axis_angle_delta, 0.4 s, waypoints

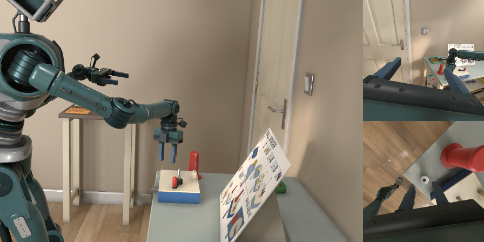R 556 -53 871, 0 0 -100, 70 -72 0, 43. L 421 307 1146, 83 -55 -7, -55 -81 -17, 110. Base. Camera 118 -1557 1363, 30 93 -21, 95 -30 5

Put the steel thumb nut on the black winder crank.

right position: 0.2 -0.2 -5.4; rotation: 0.33 -0.47 -0.82 0.1
left position: 0.0 0.0 0.0
